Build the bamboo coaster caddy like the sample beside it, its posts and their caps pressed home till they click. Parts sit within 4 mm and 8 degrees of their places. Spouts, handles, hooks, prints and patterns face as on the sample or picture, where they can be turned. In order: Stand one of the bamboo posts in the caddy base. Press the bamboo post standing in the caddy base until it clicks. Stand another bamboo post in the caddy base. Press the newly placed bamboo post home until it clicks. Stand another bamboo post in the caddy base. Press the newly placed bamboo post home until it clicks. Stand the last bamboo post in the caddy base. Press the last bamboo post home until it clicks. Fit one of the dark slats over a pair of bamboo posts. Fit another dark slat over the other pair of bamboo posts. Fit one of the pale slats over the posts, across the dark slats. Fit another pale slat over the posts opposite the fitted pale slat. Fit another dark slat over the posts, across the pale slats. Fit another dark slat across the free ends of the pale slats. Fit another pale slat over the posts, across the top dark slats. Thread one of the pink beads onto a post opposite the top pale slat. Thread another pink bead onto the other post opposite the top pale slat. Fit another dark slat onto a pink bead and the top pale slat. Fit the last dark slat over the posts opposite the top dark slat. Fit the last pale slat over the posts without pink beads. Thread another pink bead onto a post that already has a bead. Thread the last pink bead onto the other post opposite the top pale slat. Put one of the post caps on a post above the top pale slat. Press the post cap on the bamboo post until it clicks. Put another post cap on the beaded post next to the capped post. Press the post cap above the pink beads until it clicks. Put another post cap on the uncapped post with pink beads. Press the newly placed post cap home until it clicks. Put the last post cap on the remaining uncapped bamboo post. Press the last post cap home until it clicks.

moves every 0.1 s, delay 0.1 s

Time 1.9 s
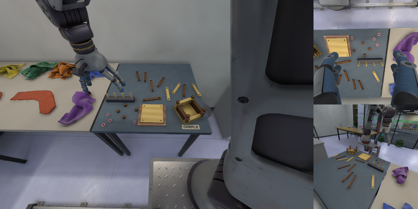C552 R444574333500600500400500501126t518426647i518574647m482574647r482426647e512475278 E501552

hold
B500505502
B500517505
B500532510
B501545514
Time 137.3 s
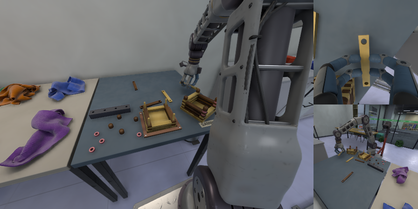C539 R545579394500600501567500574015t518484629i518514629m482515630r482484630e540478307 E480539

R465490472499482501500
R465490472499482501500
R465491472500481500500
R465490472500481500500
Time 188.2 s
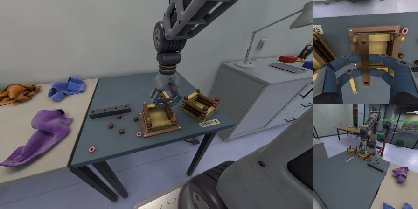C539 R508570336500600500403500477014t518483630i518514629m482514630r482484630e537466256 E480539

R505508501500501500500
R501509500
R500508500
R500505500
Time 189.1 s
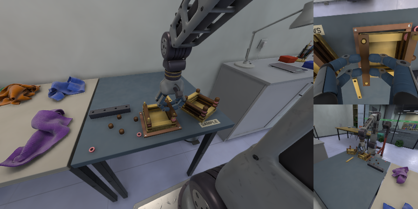C539 R512575337500600500402500478014t518483630i518514629m482514630r482484630e536466258 E480539

R500510500t500499500i500501500m500501500r500499500
R500507500
R500505500t500499499i500501499m500501499r500499499
R500503500t500499499i500501499
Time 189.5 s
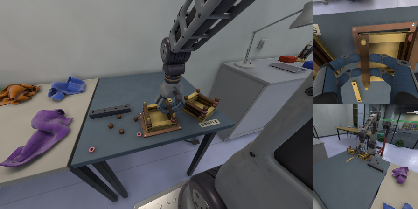C539 R512579337500600500402500478017t518482630i518515630m482516631r482483631e535466260 E480539

Rt500495500i500505500m500505500r500495500
Ri500506500m500506500
Rt500497501i500505501
Rt500500501
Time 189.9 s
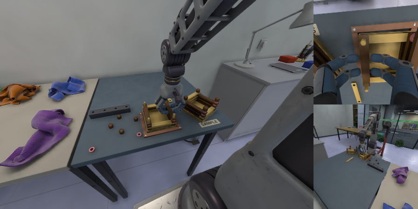C539 R512579337500600500402500478025t518478630i518519630m482520630r482479630e535466261 E480539

Ri500502501
R500499500t500497500i500505500m500504500r500496500
R500496500t500494500i500507500m500506500r500494500
R500489500
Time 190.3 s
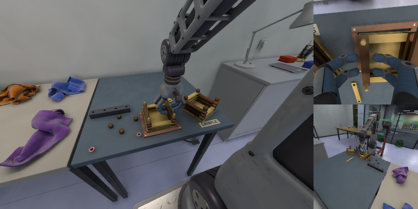C539 R512579337500600500402500478031t518476631i518524630m482524630r482476631e535466261 E480539

R500482502
R500476511500499500500
R500474522500497500500
R500485536500497500500
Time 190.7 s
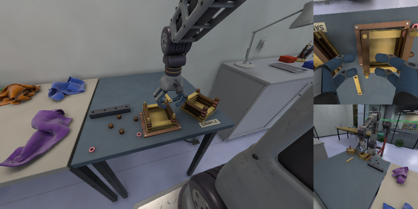C539 R512570341500600500403500477041t518472631i518528630m482528630r482472631e536466259 E480539

R501500547500497500500
R501509552500497500500
R501511552500497500500
R501512552500497500500
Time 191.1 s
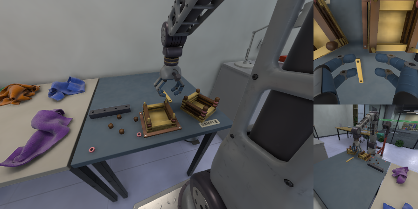C539 R512570361499600499404499472041t518472631i518528630m482528630r482472631e532468274 E480539

R501513550501497500500
R501520540501497500500
R501527528501497500500
R500526515
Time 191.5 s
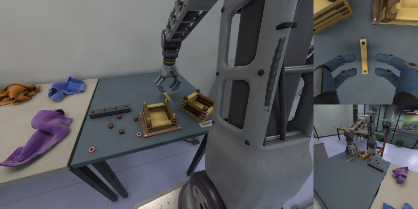C539 R512578380499600499405499468041t518472631i518528630m482528630r482472631e529473295 E480539

R500519505
R500510500
hold
hold
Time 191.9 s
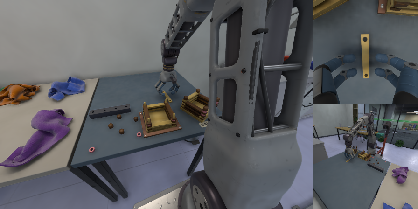C539 R512585382499600500406499467041t518472631i518528630m482528630r482472631e528476302 E480539

hold
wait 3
R500508500t500506500i500497500m500497500r500504500
R500516500t500508500i500495500m500495500r500505500
R500517500t500506500r500505500
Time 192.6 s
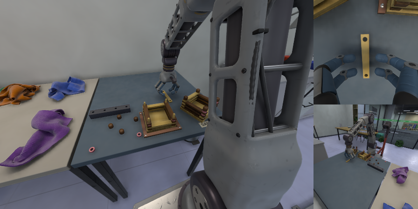C539 R512586382499600500406499467039t518473631i518528630m482528630r482472631e528476302 E480539

R500512500i500495500m500495500r500505500
R500507500i500495500m500496500r500505500
R500503500t500501500i500495500m500496500r500505500
Rt500501500i500495500m500496500r500505500
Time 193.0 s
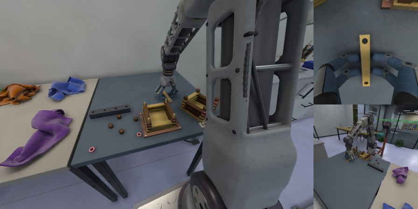C539 R512591382499600500406500467027t518479630i518522630m482522630r482479630e528477304 E480539

Rt500502500i500496500m500496500r500505500
Rt500503500i500496500m500496500r500504500
Rt500503501i500496501m500496501r500504501
Rt500504501i500496501m500496501r500500501
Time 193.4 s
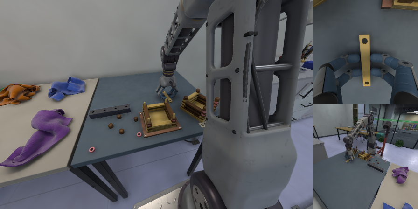C539 R512591382500600500406500467020t518481630i518517630m482518630r482484630e528477304 E480539

Rt500504500i500498500m500501500
Rt500500499i500498498m500498498r500503498
Rt500502497i500494496m500494496r500508496
Rt500504497i500490495m500489495r500511495
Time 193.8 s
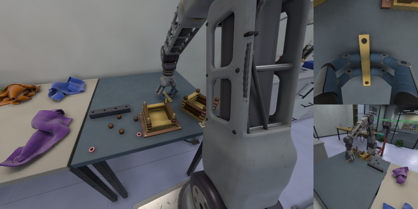C539 R512591382499600500406500467016t518483630i518515630m482517630r482484630e528477305 E480539

Rt500505497
Rt500505498
hold
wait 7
R500495499500503500500
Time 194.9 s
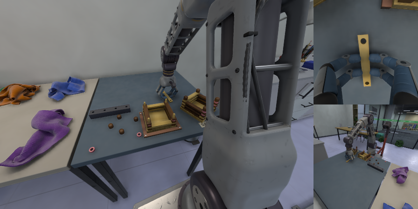C539 R512591382499600500406500467015t518483629i518514629m482516630r482485630e528477304 E480539

R499490499500508500500
R498486497500513500500
R497485495500516500500
R495484493500518500500
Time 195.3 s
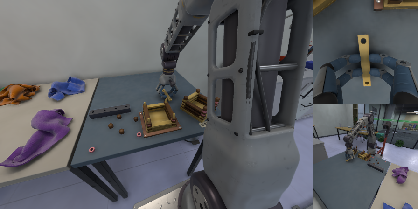C539 R512587381500600500402500481015t518483630i518514630m482516630r482485630e528476301 E480539

R494486491500518500500
R493488489500518500500
R493489488500518500500
R493491488499518500500
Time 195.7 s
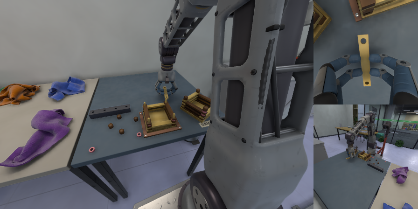C539 R510582378500600501400500505015t518483630i518514630m482516630r482485630e528474297 E480539

R492491487499518500500
R492492487500517500500
R492492487500517500500
R492492487500518500500
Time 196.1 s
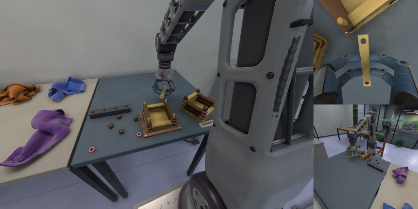C539 R506578372500600500405500531015t518483630i518514630m482516630r482485630e528472291 E480539

R492492488500518500500
R492491487500518501500
R492492487500518501500
R492491487500518500500
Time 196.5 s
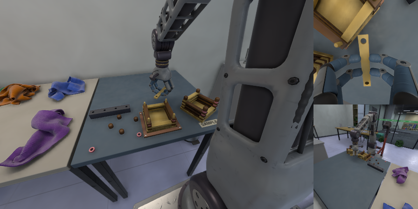C539 R502574366499600500419499559015t518483630i518514630m482516630r482485630e528470284 E480539

R492492487499518500500
R491491487499518500500
R492492487500518500500
R492492487500517500500
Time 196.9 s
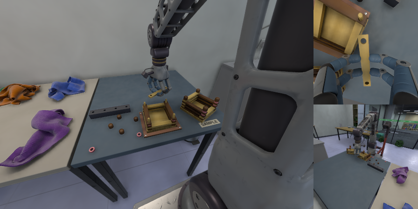C539 R499570361500600500435500576015t518483630i518514630m482516630r482485630e528469280 E480539

R492492487500517500500
R492494487500518500500
R492496488500518500500
R495502492499516500500
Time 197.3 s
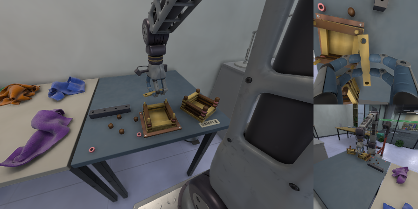C539 R496567355500600500458500591015t518483630i518514630m482516630r482485630e529468275 E480539

R498508496499513500500
R499507499500507500500
hold
hold
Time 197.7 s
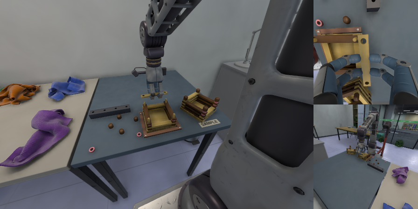C539 R494569353500600500476500597015t518483630i518514630m482516630r482485630e529468274 E480539

Rr500511494
hold
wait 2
R503504489500503500500
R506508479500505500500
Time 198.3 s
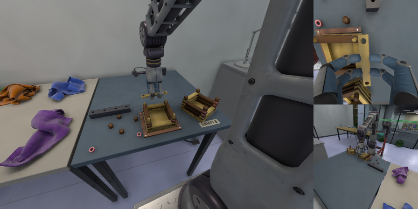C539 R495570351500600500477500597015t518484630i518514630m482516630r482485630e529468273 E480539

R504508484
R501508494
R500508499
R500508500
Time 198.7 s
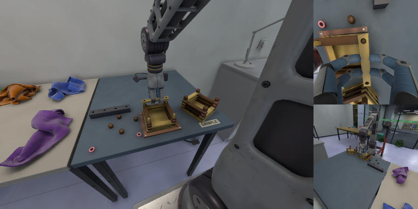C539 R496573347500600500480500598015t518484630i518514630m482516630r482485630e531467270 E480539

R500506501
hold
hold
hold
R500502500t500502499i500496498m500495498r500506497
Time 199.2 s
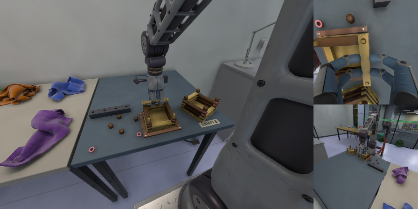C539 R496575347500600500480500598015t518484630i518514630m482516630r482485630e530467272 E480539

R500505500t500501500i500499500m500499500r500501500
R500505500t500499500i500501500m500501500r500499500
R500504500
R500503500t500499500i500501500m500501500r500499500
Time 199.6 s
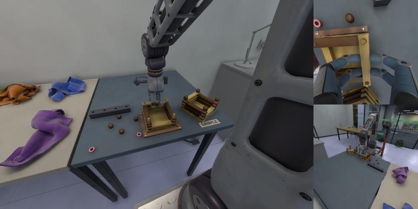C539 R496577347500600500480500598017t518482630i518516630m482517630r482484630e530468273 E480539

Rt500499500
Rt500495500i500505500m500505500r500495500
Rt500495500i500506500r500493500
Rt500497500r500495500
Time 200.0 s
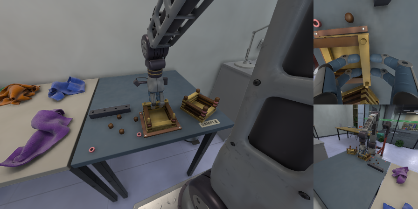C539 R496577347500600500480500598023t518479630i518518630m482519630r482482630e529468273 E480539

hold
hold
R500499500t500497500i500504500m500504500r500496500
R500496500t500493501i500507500m500507500r500493500
R500489500t500492501i500508500m500508500r500492500
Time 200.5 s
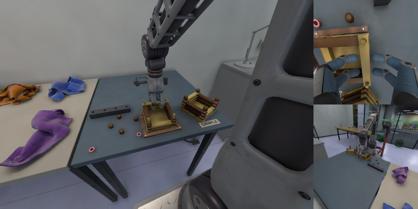C539 R496577347500600500480500598029t518477630i518522630m482523630r482477631e530468273 E480539

R499482499500499500500
R492476493500493500500
R484475486500486500500
R475487479500482500500
